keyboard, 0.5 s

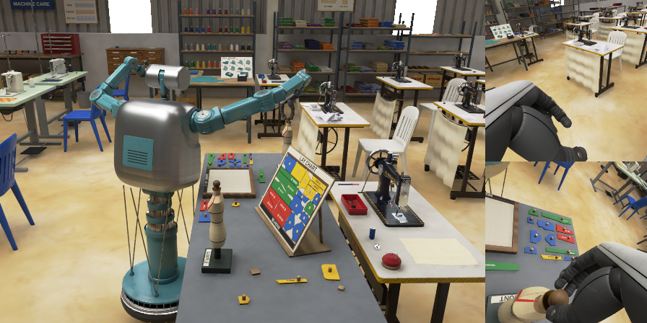R 251 538 2266, 14 98 -12, -76 18 63, 22, tips 16 26 125, 24 64 125, 7 64 125. L -504 444 2633, 55 82 -16, -27 0 -96, 19, tips 15 -23 124, 16 -71 125, 7 -43 74. Base. Camera 854, 0 33 94, 100 -1 0

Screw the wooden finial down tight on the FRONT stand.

R> e1 x18 thumb 1 10 -3 index -1 -3 -1 middle 0 -3 -1
